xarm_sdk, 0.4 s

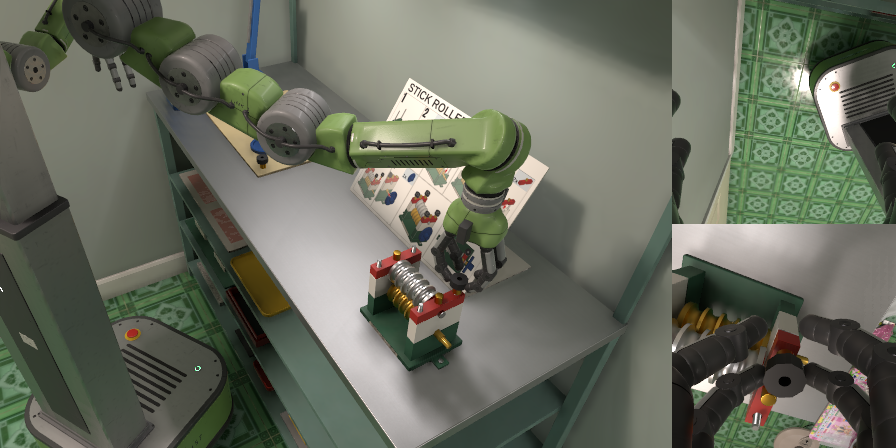R 154 -812 161, 0 0 -100, -15 -99 0, 19, tips 18 -18 147, 18 18 147, -18 19 147, -18 -19 147. L 418 256 162, 0 0 -100, -38 -92 0, 126, tips 18 74 147, 18 -74 147, -18 -74 147, -18 74 147. Base. Camera -535 -936 809, 68 36 -63, 48 -88 2
right.set_servo_cartesian([154.3, -811.6, 160.5, -179.8, 0.1, -8.5])
right.set_gripper_position(131)
right.move_thumb(18.3, -17.7, 146.7)
right.move_index(18.4, 17.7, 146.5)
right.move_middle(-18.4, 19.3, 146.8)
right.move_ring(-18.4, -19.1, 146.7)
left.set_servo_cartesian([418.2, 256.1, 161.6, -180.0, 0.1, -22.5])
left.set_gripper_position(850)
left.move_thumb(18.4, 74.0, 146.6)
left.move_index(18.4, -74.1, 146.5)
left.move_middle(-18.4, -74.1, 146.5)
left.move_ring(-18.4, 74.1, 146.5)
base.move(0.0, 0.0, 0.0)

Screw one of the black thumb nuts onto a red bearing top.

right.set_servo_cartesian([153.3, -815.1, 161.3, -179.8, 0.1, -20.6])
right.move_index(18.4, 17.5, 146.5)
right.move_middle(-18.4, -9.3, 134.2)
right.move_ring(-18.4, 9.9, 133.7)
left.set_servo_cartesian([418.3, 256.3, 161.5, -180.0, 0.1, -22.5])
base.move(-0.2, -0.1, 0.0)
